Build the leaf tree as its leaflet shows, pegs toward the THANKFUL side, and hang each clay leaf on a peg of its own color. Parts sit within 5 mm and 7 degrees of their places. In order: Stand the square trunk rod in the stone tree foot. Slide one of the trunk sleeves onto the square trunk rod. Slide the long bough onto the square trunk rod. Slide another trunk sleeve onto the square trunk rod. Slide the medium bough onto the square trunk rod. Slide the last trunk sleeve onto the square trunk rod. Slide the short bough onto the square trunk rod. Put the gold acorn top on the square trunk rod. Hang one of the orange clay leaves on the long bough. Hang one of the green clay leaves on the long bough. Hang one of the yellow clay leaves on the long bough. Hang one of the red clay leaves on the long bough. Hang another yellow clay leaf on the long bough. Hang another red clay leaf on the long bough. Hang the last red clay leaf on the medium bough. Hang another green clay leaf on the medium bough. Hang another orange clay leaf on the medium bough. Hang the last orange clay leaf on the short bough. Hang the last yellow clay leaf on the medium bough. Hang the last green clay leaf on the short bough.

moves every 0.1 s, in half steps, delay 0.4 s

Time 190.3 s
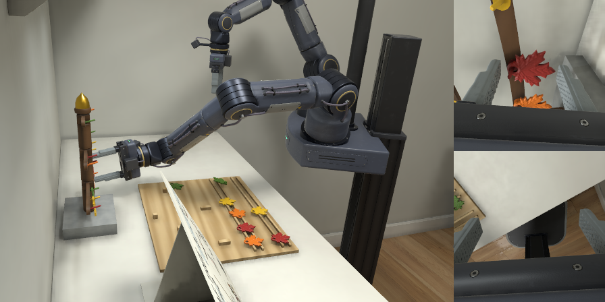C520 R495576613500600500513500599110e553487656 L408619519412512454512599504063e509560513

L580500514509502476500
L571506503512502470500
L567508500513502467500e533452465
L569510499513502467500e533452469
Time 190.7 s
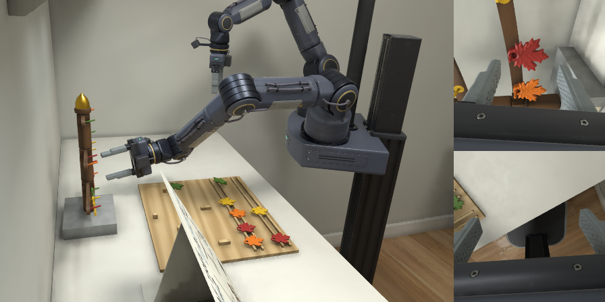C520 R495576613500600500513500599110e553487656 L418618523413518455517598506063e511556510

L569510499515504466500e535448473
L572508500515504466500
L573508499515502466500
L572508500515502466500
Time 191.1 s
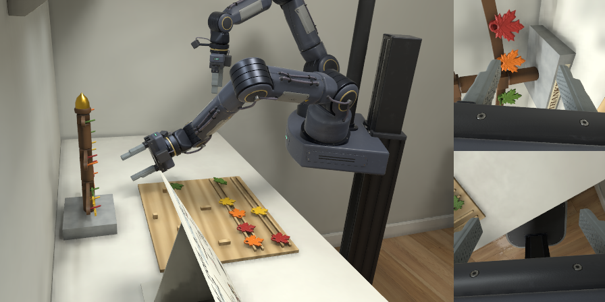C520 R495577613500600500513500599110e553487656 L434620523418540459538591514063e517545502

L573508499515504466500
L576508500515504466500
L578508499515502466500
L581506499515502466500e537456497
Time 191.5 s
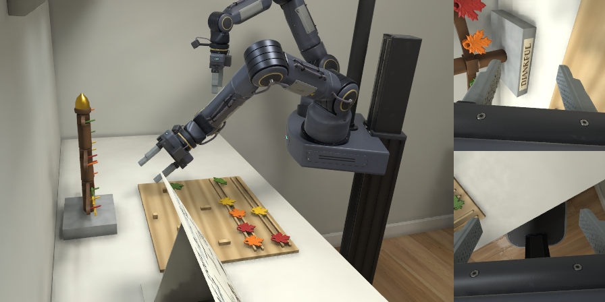C520 R495576613500600500513500599110e553487656 L449622523431564466560577522063e525533498

L582506498513504467500e536462495
L585508495515504466500e536464498
L588508495515502466500e533468497
L589508494515502466500e534476494
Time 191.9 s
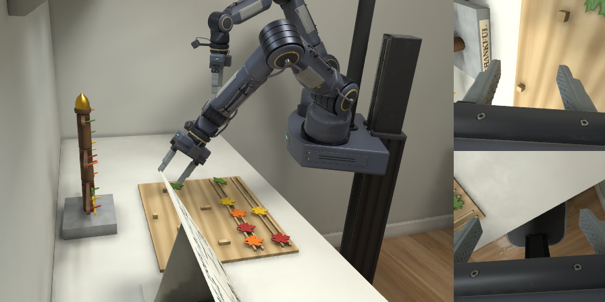C520 R495576613500600500513500599110e553487656 L466624522448582476577557528063e533521496

L589506494515504466500e535484489
L590506496515504466500e534494483
L586508496514504469500
L579514496511502471500
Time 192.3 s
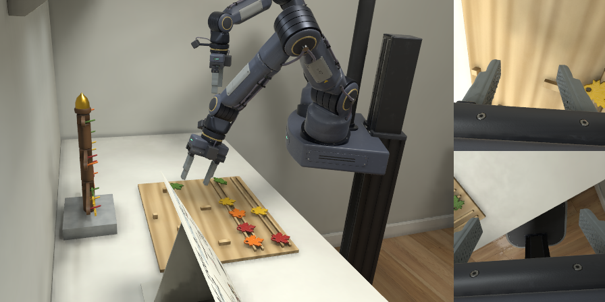C520 R495576613500600500513500599110e553487656 L482626521468593485588535531063e541513495

L550524499508502482500
L523530500504500491500
L507520500
hold
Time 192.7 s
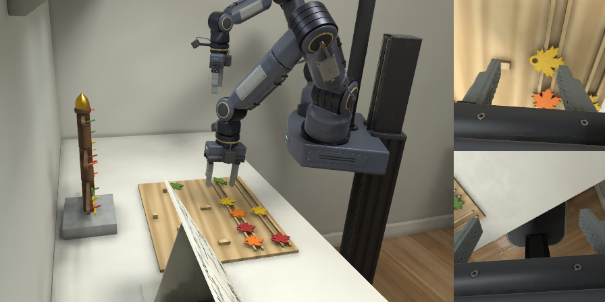C520 R495576613500600500513500599110e553487656 L503628520494600498595507531063e549510492

hold
L503498501
L503502501
L503516501
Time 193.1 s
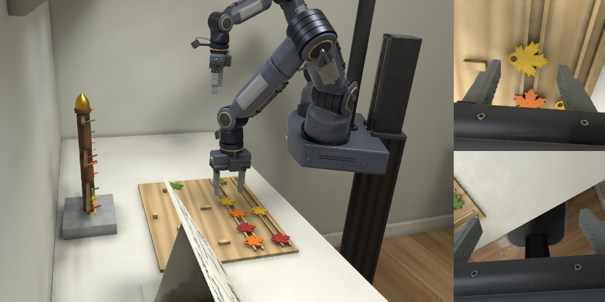C520 R495576613500600500513500599110e553487656 L508633520501600500595499531063e548514489

L501530502500502500500
L501534502
L501530502
L503516501
hold
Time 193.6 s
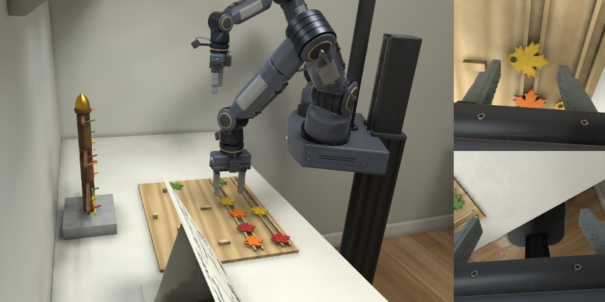C520 R495576613500600500513500599110e553487656 L508635520500600500595500531063e547515489

hold
L501498502499500503486
hold
L503498501500500500500
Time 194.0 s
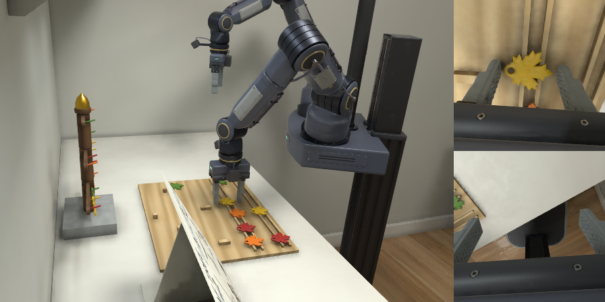C520 R495576613500600500513500599110e553487656 L508641520501600500595499530063e544520488

hold
hold
L501498502
L501498502500500500494
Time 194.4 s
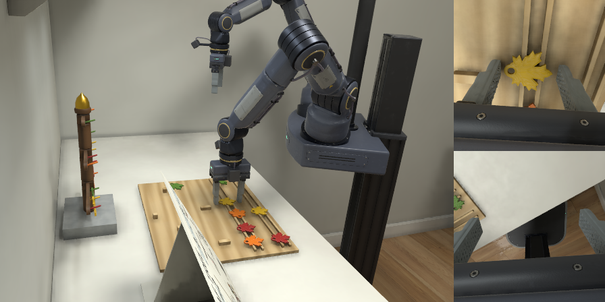C520 R495576613500600500513500599110e553487656 L508641520500600500595500530062e544520488

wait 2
L498480501498500501500
L490462503499500505500
L467460510495500515500
L441470514492500526500
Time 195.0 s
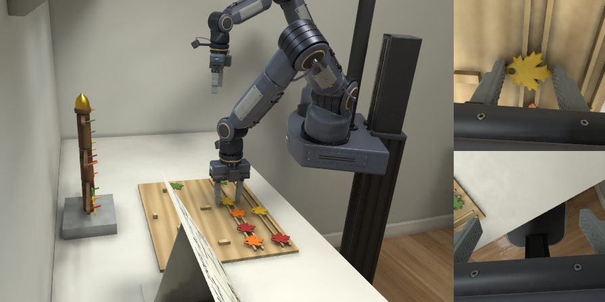C520 R495576613500600500513500599110e553487656 L508641520500600500595500530053e544520488

L427478514490500531500e481494518
L423482515490500534500e477504516
L419484517490500534500e473510513
L418482518490500534500e471518510
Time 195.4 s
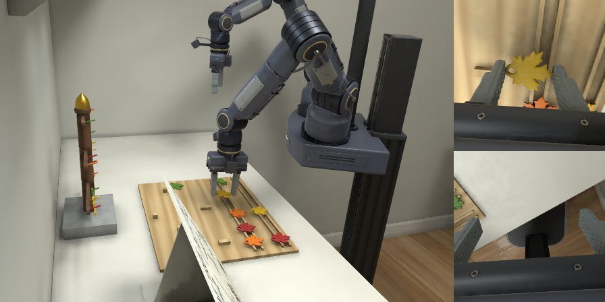C520 R495576613500600500513500599110e553487656 L502634521492600497595508530053e545515490

L419482517488500535500e471526503
L419482517489500537500e469536499
L420480518489500537500e470540496
L420480518488500535500e468546497
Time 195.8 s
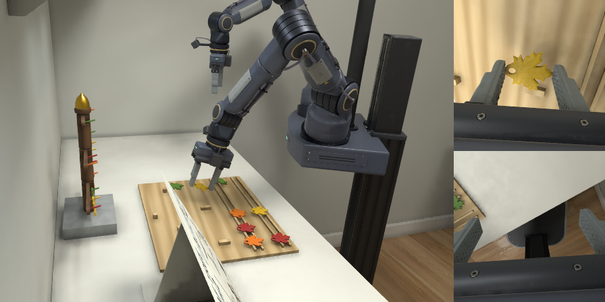C520 R495576613500600500513500599110e553487656 L485631524469594490590533528053e540515494

L424480516490500534500
L424480516490500534500
L424480516488500535500
L424480516488500535500
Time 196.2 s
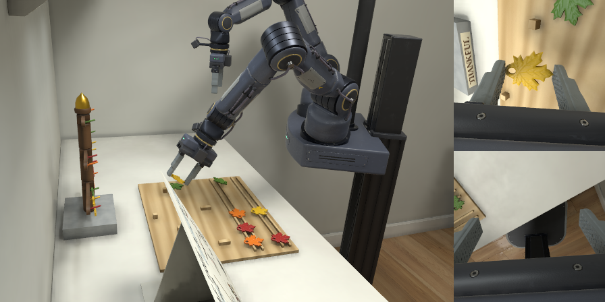C520 R495576613500600500513500599110e553487656 L467627527445582482578557524053e534522494

L426478515490500534500
L429478513490500534500
L432480514488500535500e469556518
L434482513488500535500e470560520
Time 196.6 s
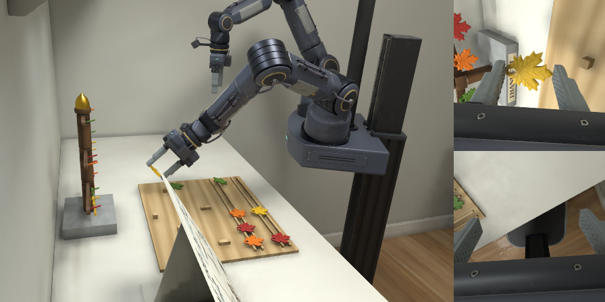C520 R495576613500600500513500599110e553487656 L449623531427564476561577519053e526532496

L435482512490500534500
L437482511490500534500
L436484509489500529500
L434486506490500527500
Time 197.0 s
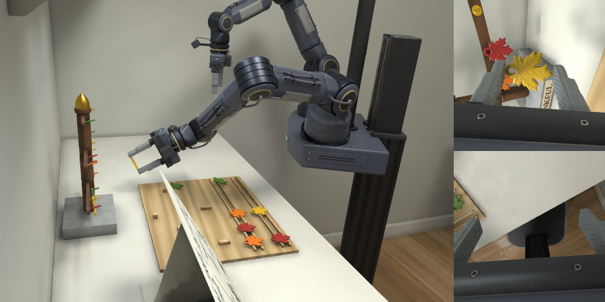C520 R495576613500600500513500599110e553487656 L433619534413541472539591512053e519543500

L448490498495500515500
L464496493499500505500
L483496494
L496498498
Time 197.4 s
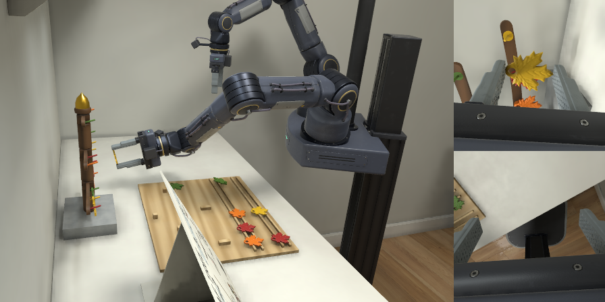C520 R495576613500600500513500599110e553487656 L418616536406517470517598505053e513554507

hold
hold
L490496506499502503500
L477494511499502505500
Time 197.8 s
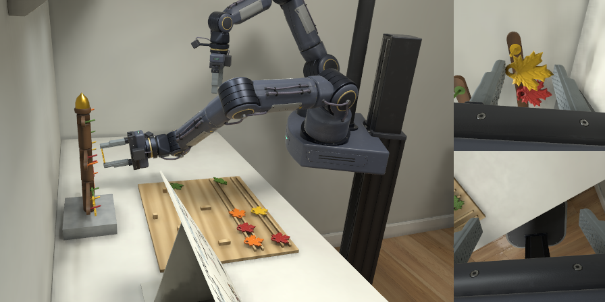C520 R495576613500600500513500599110e553487656 L411615535406512469512599504053e510558510

L474498508
L477502500
L481502495
L485500495
L492498498
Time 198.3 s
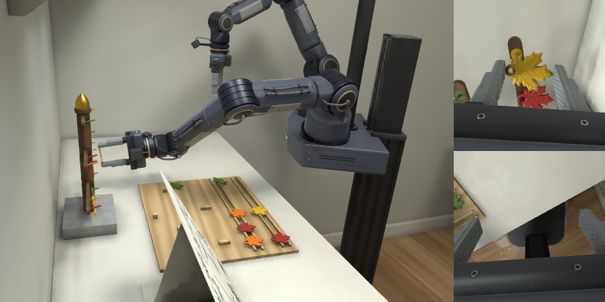C520 R495576613500600500513500599110e553487656 L408615536405511470510599503053e510560512

L498498501
hold
hold
L503498501500500500510
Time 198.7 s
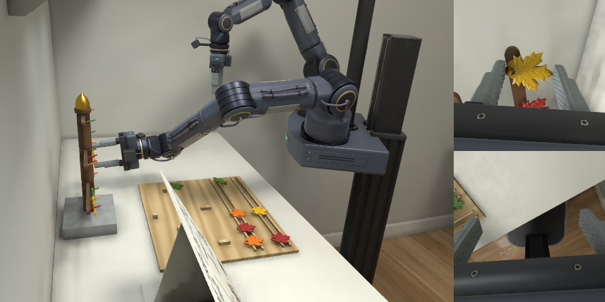C520 R495576613500600500513500599110e553487656 L404616535405510470510599503053e508562514

hold
hold
hold
hold
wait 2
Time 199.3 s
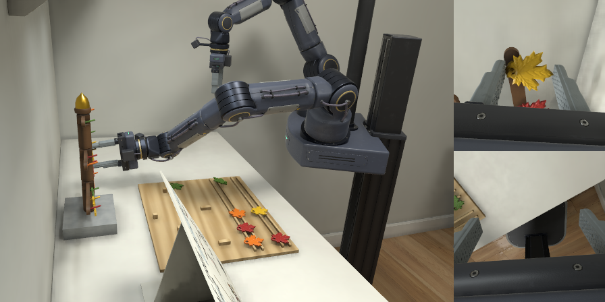C520 R495576613500600500513500599110e553487656 L403616535405510470510599503055e508562515

L522494506
L544492512
L570494506500498493500
L589500494501496486500
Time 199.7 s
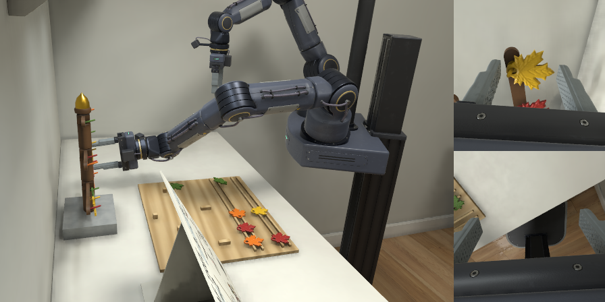C520 R495576613500600500513500599110e553487656 L403616535405510470510599503063e508562515

L598504473502496476500
L600510458504494467500e542444445
L601512451504494463500e548444447
L600514449504494463500e548440456
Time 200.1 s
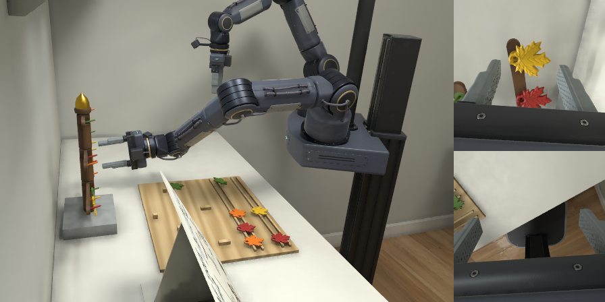C520 R495576613500600500513500599110e553487656 L412615536405513470512599503063e510558511

L602512448504492463500
L603512450504492463500
L602512452502494464500
L603512450502494464500
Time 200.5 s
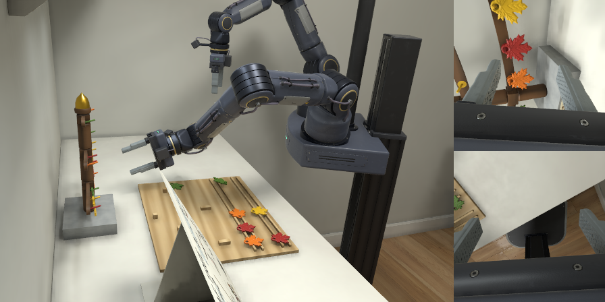C520 R495576613500600500513500599110e553487656 L431617530410530468530595506063e519546499

L604512449505494465500e556440486
L605512450505492465500e555440491
L605510450505492465500e553442499
L605508453503494466500e550442503
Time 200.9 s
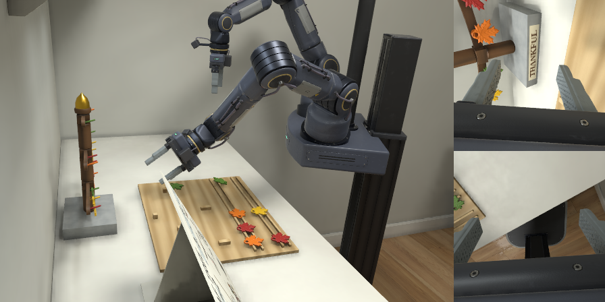C520 R495576613500600500513500599110e553487656 L455620517426557465557582511063e530531493

L607510449503494466500e549446509
L604510451504494467500e544450512
L604508451504494467500e540454516
L606506452503494466500e535458517
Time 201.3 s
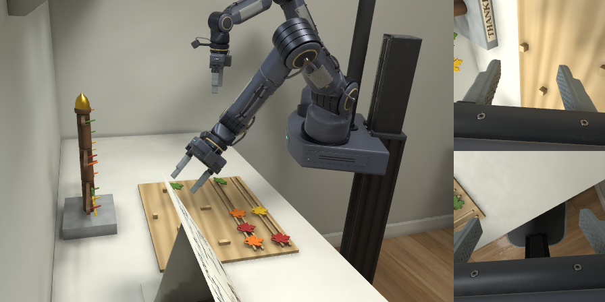C520 R495576613500600500513500599110e553487656 L477623506444575463575564517063e542518491

L606506452503494466500e532466516
L606506452504494467500
L606506452504494467500
L605506453503494468500
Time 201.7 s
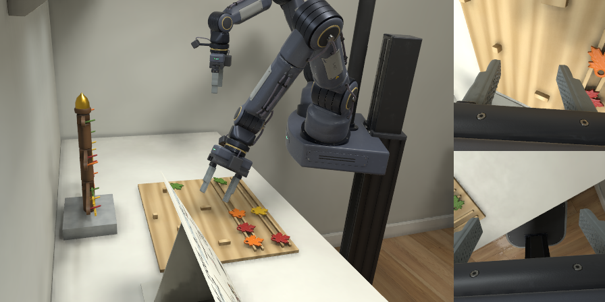C520 R495576613500600500513500599110e553487656 L500625495466587464588543521063e552507493

L601510455503494468500
L588512460503496473500
L558522473502496483500
L528528488499498491500
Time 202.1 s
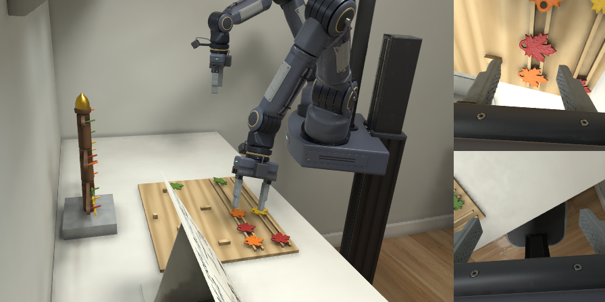C520 R495576613500600500513500599110e553487656 L523627485490593466594520526063e559500496

L508518498e494520482
hold
L503498501
hold
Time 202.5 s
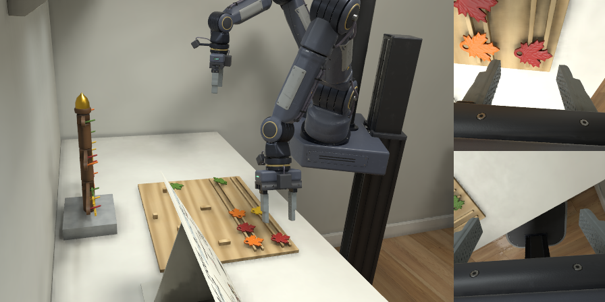C520 R495576613500600500513500599110e553487656 L541631476508594468595502530063e560501495

L503502501
L502514496
L504528491
L505532488
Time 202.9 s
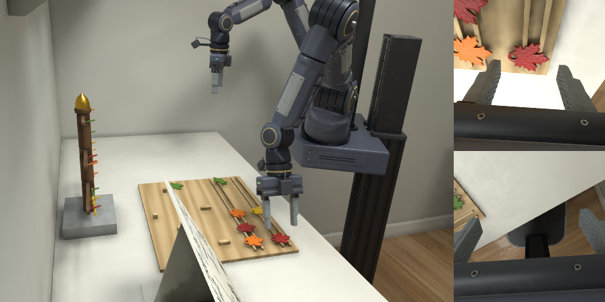C520 R495576613500600500513500599110e553487656 L541633476510594467595500530063e560503493

L504528491
L504516495
hold
hold
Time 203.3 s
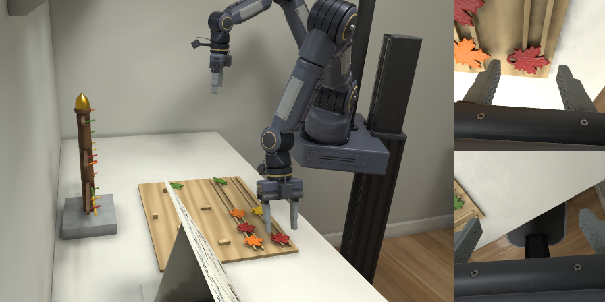C520 R495576613500600500513500599110e553487656 L542636474510594467595500530063e559506491

L502498503500500500486
L501498502
hold
hold
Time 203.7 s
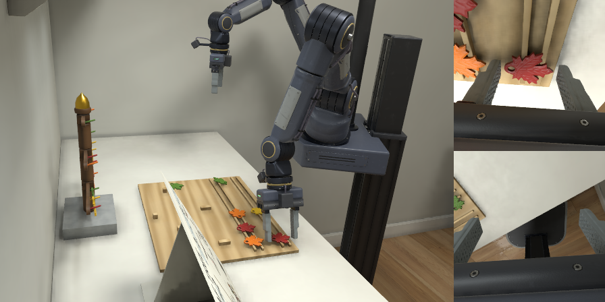C520 R495576613500600500513500599110e553487656 L542641473510594467595500530063e557510488

hold
hold
L498480501501500502494
L491462501499500505500
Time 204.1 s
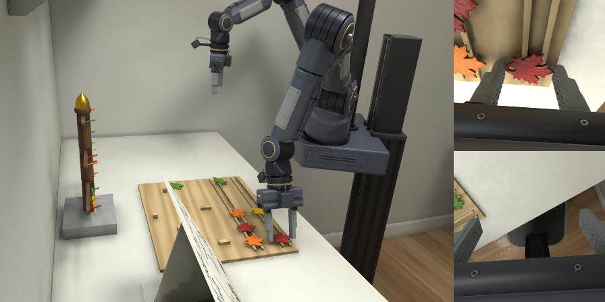C520 R495576613500600500513500599110e553487656 L542641473510594467595500530053e557510488

L465460495495500515500
L437470490493500525500
L419478487490500531500
L412482484490500534500e507510489
L412482484490500534500e511518480
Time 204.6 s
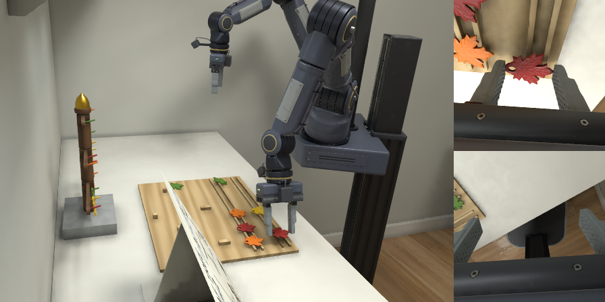C520 R495576613500600500513500599110e553487656 L540636473507594467595503530053e559506491

L415482485488500535500
L411482487488500535500
L413480486488500535500
L413480486488500535500
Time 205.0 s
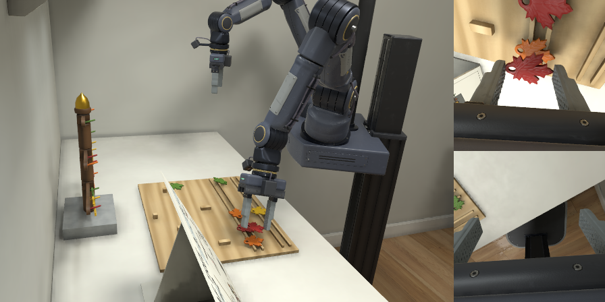C520 R495576613500600500513500599110e553487656 L522631469486591460592527529053e560505491

L416480486488500535500
L415480485489500537500e502552467
L416478486490502534500e500558468
L418478485490502534500e494556473
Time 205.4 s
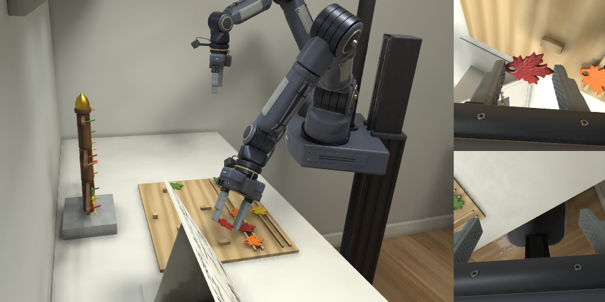C520 R495576613500600500513500599110e553487656 L503628466464581453582551526053e561511486

L419480487488500535500e486564476
L419480487488500535500e484570477
L422478485488500535500
L425480486488500535500
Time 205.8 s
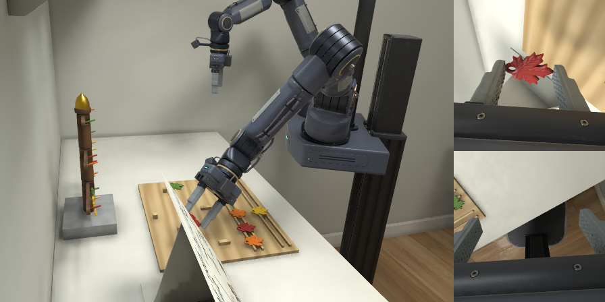C520 R495576613500600500513500599110e553487656 L483623462445565447566572521053e560521480

L426480488490500534500
L427480487489500532500
L429482486487502533500
L430484483489502529500
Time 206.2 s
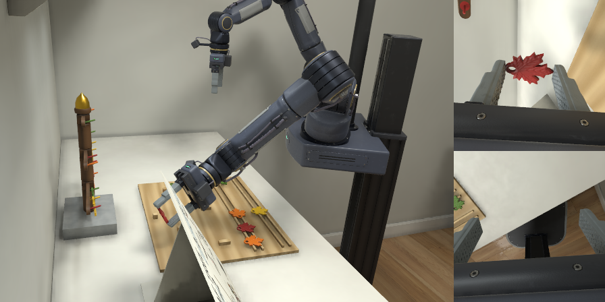C520 R495576613500600500513500599110e553487656 L465619459431544442544588514053e557535475

L434486478492500526500
L450490481495500515500
L467496482497500506500
L485496490
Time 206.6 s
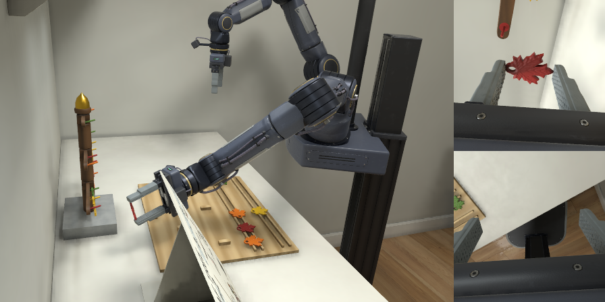C520 R495576613500600500513500599110e553487656 L451616456424523440524597507053e551549474

L497498499
hold
hold
L492500498
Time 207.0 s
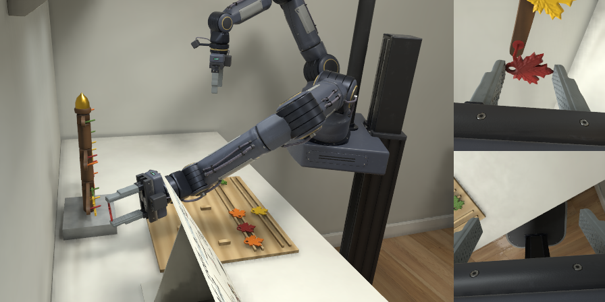C520 R495576613500600500513500599110e553487656 L439614451422511439511599503053e545558477

L482500497
L479502496
L481502495
L481500495
L485500497501500502500
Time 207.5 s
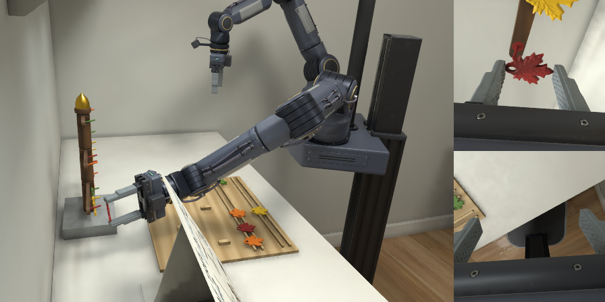C520 R495576613500600500513500599110e553487656 L437614450421511439511599503053e544559477

L493500500
hold
hold
hold
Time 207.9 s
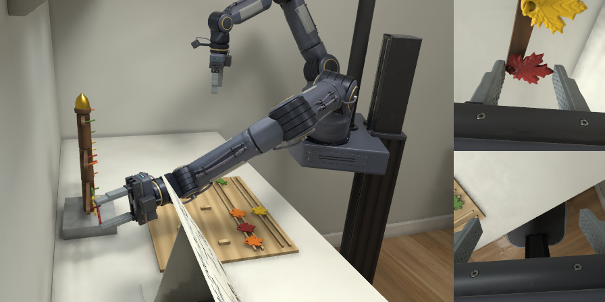C520 R495576613500600500513500599110e553487656 L432615449421511439511599503053e541561479

hold
L503496501
hold
hold
hold
L501496502500500500510
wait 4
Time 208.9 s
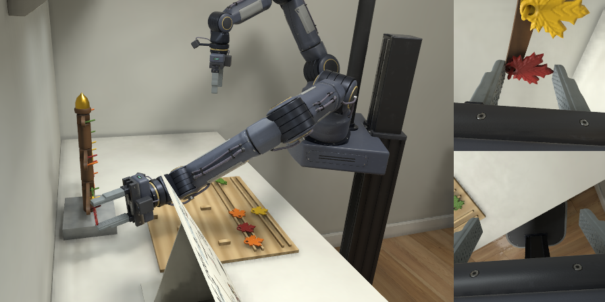C520 R495576613500600500513500599110e553487656 L431616448421511439511599504053e540562480

hold
hold
hold
hold
